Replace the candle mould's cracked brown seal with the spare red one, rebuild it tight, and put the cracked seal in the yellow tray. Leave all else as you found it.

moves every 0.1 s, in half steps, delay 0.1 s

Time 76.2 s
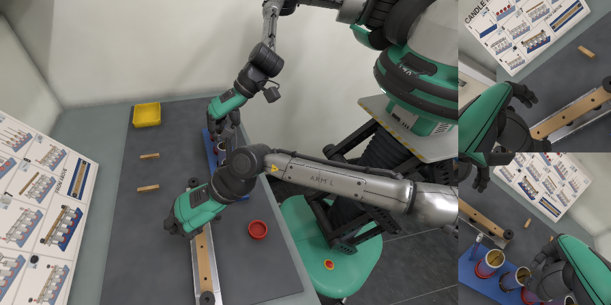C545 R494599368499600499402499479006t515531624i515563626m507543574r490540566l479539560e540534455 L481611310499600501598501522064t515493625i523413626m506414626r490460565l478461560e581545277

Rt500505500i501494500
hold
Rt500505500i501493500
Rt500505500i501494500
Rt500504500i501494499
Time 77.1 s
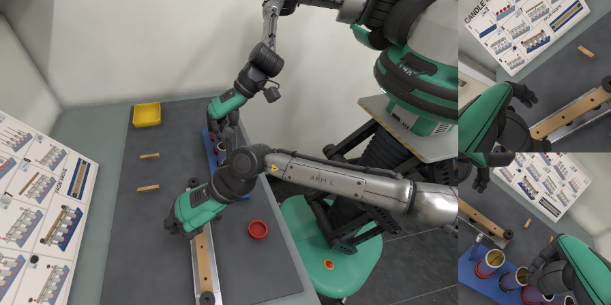C545 R494599368499600499402499479000t515538625i517553626m507543574r490540566l479539560e540534455 L481611310499600501598501522064t515493625i523413626m506414626r490460566l478461560e581545277

Rm500500498l500500498
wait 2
R502496499
R502490499
R500486500
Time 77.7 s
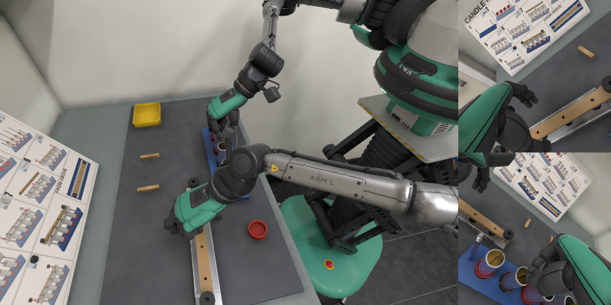C545 R494599368499600499402499479000t515538624i517553626m507543572r490540564l478539558e540534455 L481611310499600501598501522064t515493625i523413626m506414626r490460566l478461560e581545277

R501484502
R501488502
hold
hold
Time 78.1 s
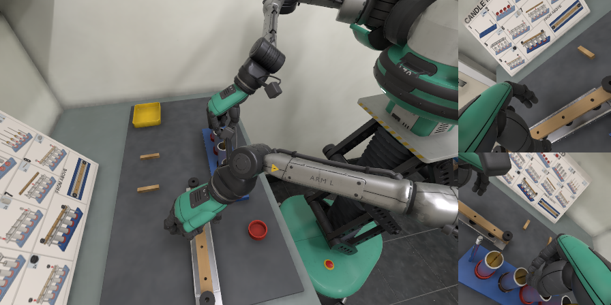C545 R494596368499600498402499479000t515538624i517553626m507543572r490540564l478539558e540533456 L481611310499600501598501522064t515493625i523413626m506414626r490460566l478461560e581545277

hold
R500488500
R500476500
R500456500
R501440502
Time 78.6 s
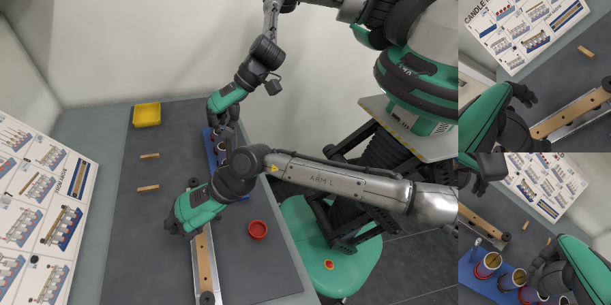C545 R494594368499600499402499479000t515538624i517553626m507543572r490540564l478539558e540532456 L481612310499600501598501522064t515493625i523413626m506414626r490460566l478461560e581545277

R501426502e506464506
R499422503 Le498494501
R495424503
R487430509
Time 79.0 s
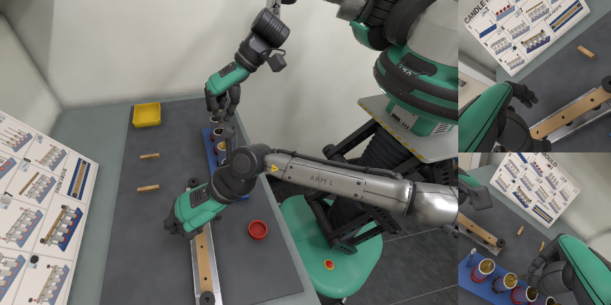C545 R494581368499600498402499479000t515538624i517553626m507543572r490540564l478539558e541526457 L481612310499600501598500522064t515493625i523413626m506414626r490460566l478461560e581545277

R468448521
R449462532
R436480545 L501496504
R436492555 L504488509500502500500
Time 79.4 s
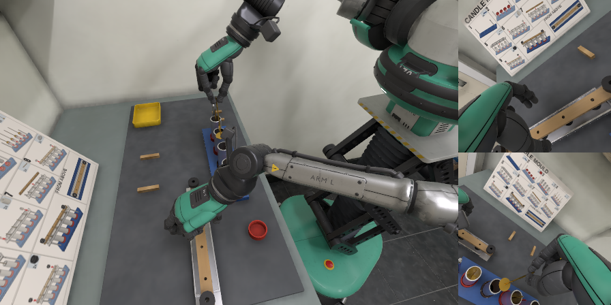C545 R489570372499600498402499479000t515538624i517553626m507543572r490540564l478539558e542523458 L481611310499600501598501522064t515493625i523413626m506414626r490460566l478461560e580544277

R446506570 L509470525500506500500
R456514582e518512548 L518450541500508500500
R465520591e522512555 L525434555500512500500e501482497
R470524595e525514555 L529426565499514498500e500464500
